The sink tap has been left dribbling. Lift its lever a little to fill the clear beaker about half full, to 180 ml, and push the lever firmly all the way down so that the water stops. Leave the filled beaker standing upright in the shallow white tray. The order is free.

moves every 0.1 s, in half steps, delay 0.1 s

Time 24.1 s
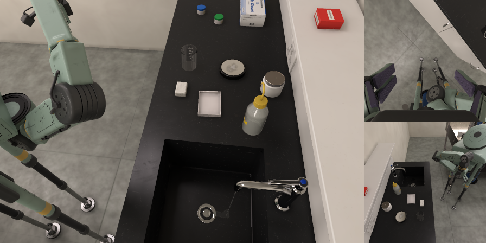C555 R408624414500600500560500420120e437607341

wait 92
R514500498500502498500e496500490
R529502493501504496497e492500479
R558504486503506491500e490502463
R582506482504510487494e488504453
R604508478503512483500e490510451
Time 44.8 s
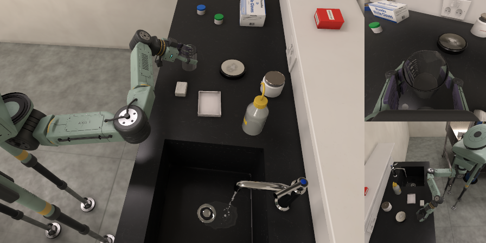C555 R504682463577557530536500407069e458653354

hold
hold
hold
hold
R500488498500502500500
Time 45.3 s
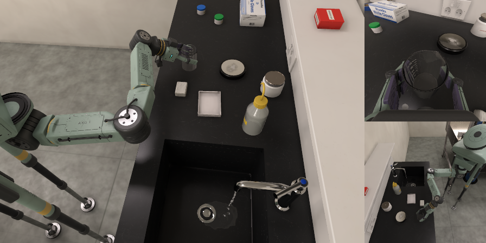C555 R504682463577557530536500407068e458653354

R501474492
R502452475500504500500
R504440455500506500500
R505452424500508500500
R507480401500508500500e484494420
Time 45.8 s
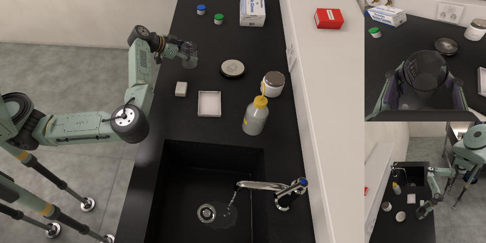C555 R505672456577557527533500405068e457647348

R509498389500508500500e480508406
R509504389498508500500e476512405
R509502385498508500500
R509504385500508500500
R509504385500508500500
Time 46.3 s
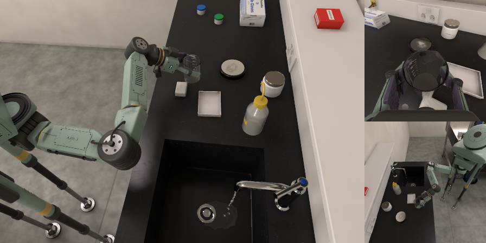C555 R507671428579557522526500404068e450649323

R509504385500508500500
R509504387500508500500e447516416
R509504387500508500500e444520420
R509504385500508500500e438518423
R509502385498508500500e435518426
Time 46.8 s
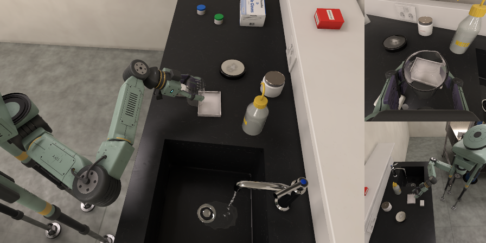C555 R510672399581557517520500402068e435653300

R509504385498508502500
R509504387500508502500
R507502387500508500500
R507502387500508500500
R509502389500508500500
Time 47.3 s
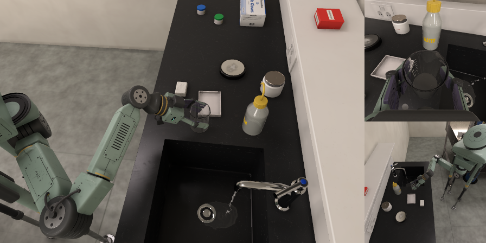C555 R512673372581557512514500401068e421657287

R509508389500510500500e432524461
R509516387500510500500e433532465
R512526390500508500500
R514540394498508500500
R513552400498508500500
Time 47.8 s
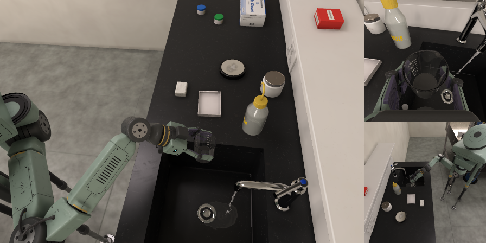C555 R515677341582557505506500400068e400664276

R516558404500508500500
R521556409500508500500
R538546416500506500500
R554528434500504500500e513520506
R567512450e537504512
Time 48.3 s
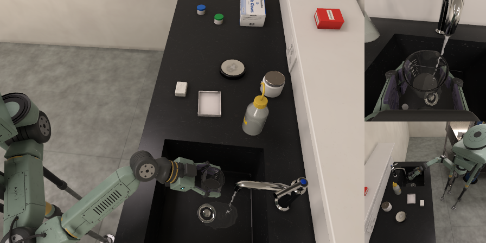C555 R522691318582557500500500400068e395672274

R571502464e545496515
R556498474
R538496483
R517496493
hold
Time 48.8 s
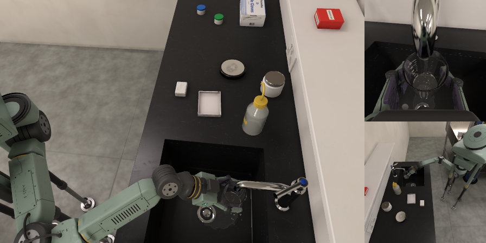C555 R536692310582558500500500400069e403671277

hold
R500500502
hold
hold
hold
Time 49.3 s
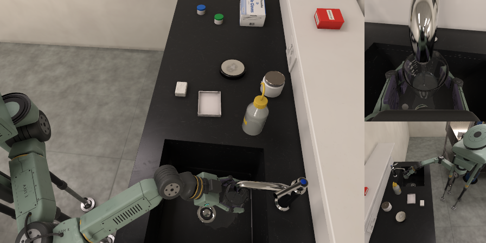C555 R536692310582557500500500400069e403671277

hold
hold
hold
R500498500
hold
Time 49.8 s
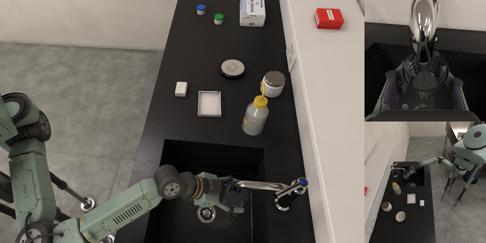C555 R536692310582557500500500400069e403671277

hold
hold
hold
hold
hold
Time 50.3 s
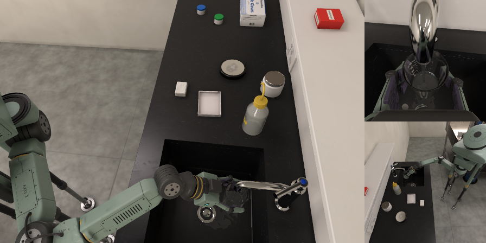C555 R536691310582557500500500400069e403671277

hold
hold
hold
hold
hold
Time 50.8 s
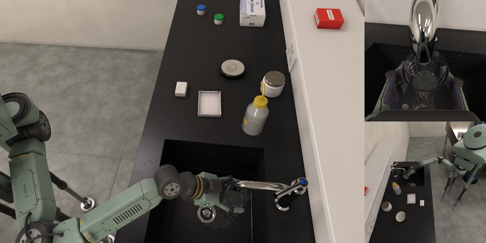C555 R536691310582557500500500400069e403671277

hold
hold
hold
hold
hold
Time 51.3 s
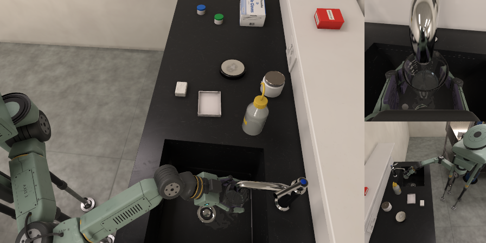C555 R536691310582557500500500400069e403671277

hold
hold
hold
hold
hold
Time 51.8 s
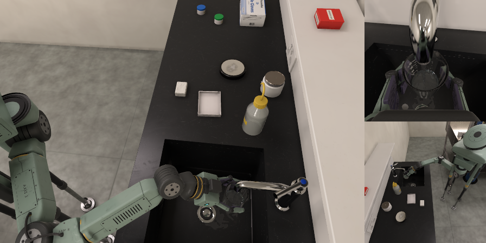C555 R536691310582557500500500400069e403671277

hold
hold
hold
hold
hold
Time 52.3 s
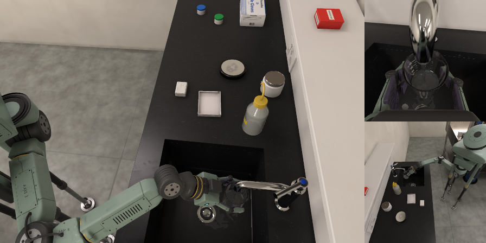C555 R536691310582557500500500400069e403671277

hold
hold
hold
hold
hold
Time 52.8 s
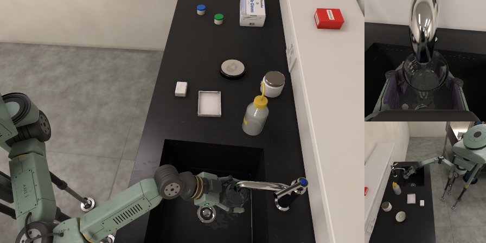C555 R536691310582557500500500400069e403671277

hold
hold
hold
hold
hold
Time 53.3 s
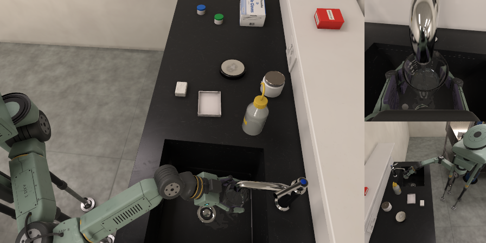C555 R536691310582557500500500400069e403671277

hold
hold
hold
hold
hold
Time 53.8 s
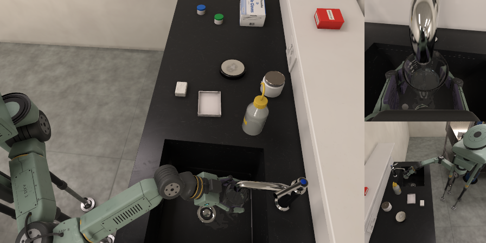C555 R536691310582557500500500400069e403671277

hold
hold
hold
hold
hold
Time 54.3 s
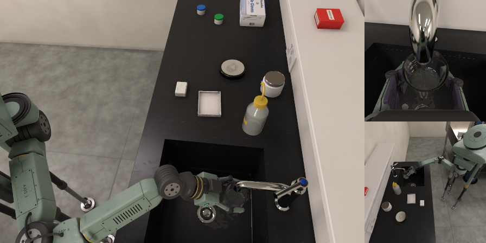C555 R536691310582557500500500400069e403671277

hold
hold
hold
hold
hold
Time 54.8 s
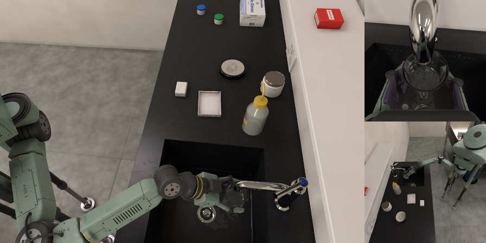C555 R536691310582557500500500400069e403671277

hold
hold
hold
hold
hold
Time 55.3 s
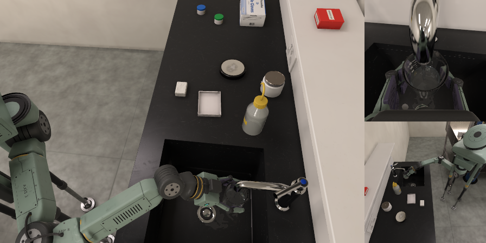C555 R536691310582557500500500400069e403671277

hold
hold
hold
hold
hold
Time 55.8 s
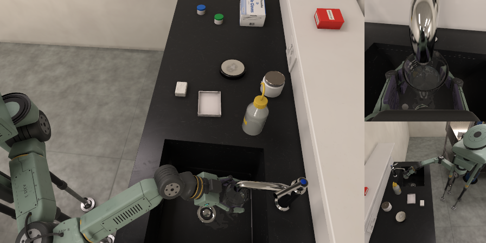C555 R536691310582557500500500400069e403671277

hold
hold
hold
hold
hold
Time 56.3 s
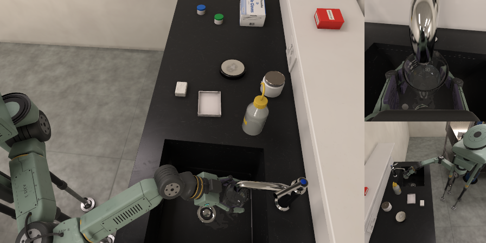C555 R536691310582557500500500400069e403671277

hold
hold
hold
hold
hold
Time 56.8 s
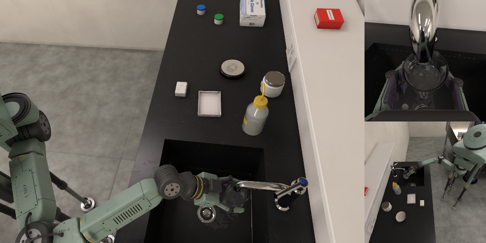C555 R536691310582557500500500400069e403671277

hold
R498498500
R489498504
R477498510
R457500522
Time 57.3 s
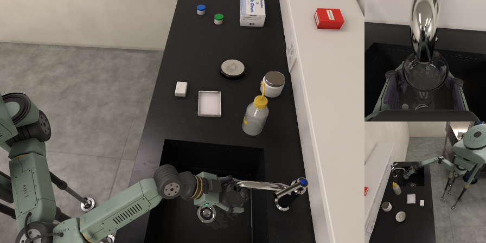C555 R535691311582557500500500400069e401671277

R438498531
R428490543500498500500
R432480554500496500500
R448462574500492500500
R468446587500490500500e519474505
